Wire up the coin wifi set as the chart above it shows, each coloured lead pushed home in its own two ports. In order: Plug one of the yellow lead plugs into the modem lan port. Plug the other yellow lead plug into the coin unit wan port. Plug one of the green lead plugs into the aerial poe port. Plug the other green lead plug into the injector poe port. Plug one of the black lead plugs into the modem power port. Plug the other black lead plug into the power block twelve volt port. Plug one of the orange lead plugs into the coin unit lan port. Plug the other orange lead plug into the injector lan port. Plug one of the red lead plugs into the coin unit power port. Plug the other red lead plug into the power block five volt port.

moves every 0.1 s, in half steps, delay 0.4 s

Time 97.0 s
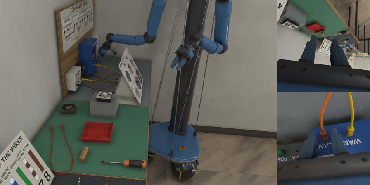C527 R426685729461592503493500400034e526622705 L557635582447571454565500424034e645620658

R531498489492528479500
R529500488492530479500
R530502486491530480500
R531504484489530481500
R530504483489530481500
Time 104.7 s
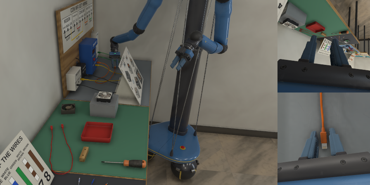C527 R457705748507591459402500483028e509616724 L557635582447571454566500424034e645620658

R501502503538500508500
R501502503538502508500
R499502502537502505500
R500502500537502505500
R502502501536502506500
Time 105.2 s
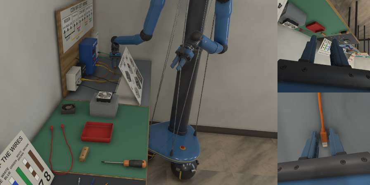C527 R457705748501600494401500484028e522621710 L557635582447571454566500424034e645620658

R501502503532500506500
R499500502526500504500
R500500500518500502500
R502500501509500501500
R500500500
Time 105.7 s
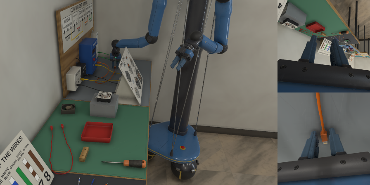C527 R457706749496596529401500485028e530623704 L557635581447571454566500424034e645620658

hold
hold
R500500500500500500472
hold
hold
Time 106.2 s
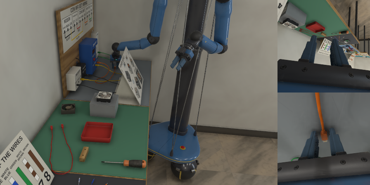C527 R457706749494592540401500485028e532623703 L557635581447571454565500424034e645620658

hold
hold
hold
R500494500
R500474500
R499456502500498500500
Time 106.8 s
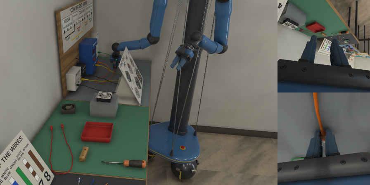C527 R457706749494592540401500485013e532623703 L557635581447571454565500424034e645620658

R492454505500490500500
R487462509500482500500
R480474513500474500500
R471480515502468501500
R468484517502464501500
R469488516503464499500
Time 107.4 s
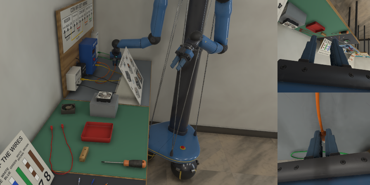C527 R456697750492592539402500480013e534623702 L557635581447571454566500424034e645620658

R471488515503464502500
R471488515503464502500
R471486515502464501500
R470486514502464501500
R470488514501464503500
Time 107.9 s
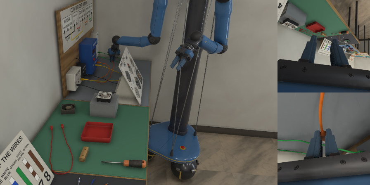C527 R448693754480591536413500450013e533623703 L557635582447571454565500424034e645620658

R471490515501464503500
R471488515502464501500
R470488514502464501500
R473488513502464501500
R473486513502464501500
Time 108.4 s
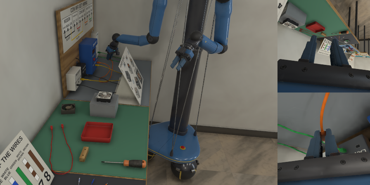C527 R440689758467590528436500423013e529623706 L557635581447571454565500424034e645620658

R473488513499462502500
R473488513499464502500
R475488510502468501500
R479490510502472501500
R486492508499478502500
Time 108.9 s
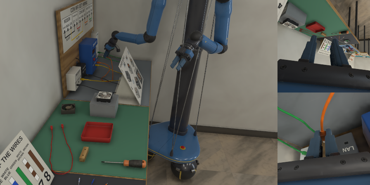C527 R432686762458589516466500406013e523621711 L557635581447571454565500424034e645620658

R490494505499486502500
R494498501500494500500
hold
hold
hold
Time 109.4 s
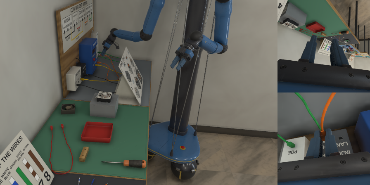C527 R426684764454589504492500400013e517620716 L557635582447571454565500424034e645620658

R492508483
R482518465
R476522456
R474520459500498500500
R475512472
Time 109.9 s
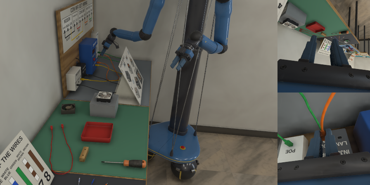C527 R425684763454589503493500400013e517620716 L557635582447571454565500424034e645620658

R475506487
R479502496
R483500501
R490498501
R494498501502500501500
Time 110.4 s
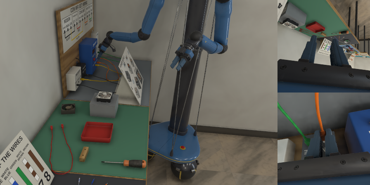C527 R418689754454589503494500400013e513619715 L557635581447571454565500424034e645620658

hold
hold
R490498501
R480498502500500504500
R476498501
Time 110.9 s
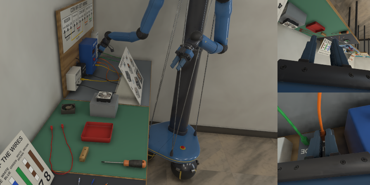C527 R416689755454589503494500400013e511618716 L557635581447571454565500424034e645620658

R477500502501500506500
R476502504501500513500
R482502503500500514500
R486500503500500504500
R486496503500500493500
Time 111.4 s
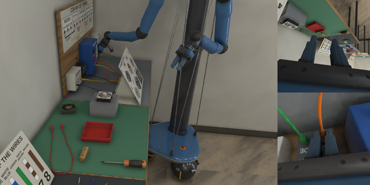C527 R414689755454588503494500400013e509617717 L558635582447571454565500424034e646620658

R485496502500500488500
R485496502500500493500
R485498502501500503500
R485500502502500511500
hold
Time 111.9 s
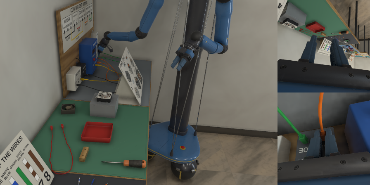C527 R413689755456590503494500400013e507617717 L558635581447571454565500424034e645620658

hold
hold
R494498501501500503500
R503498502500500500500
R504498500
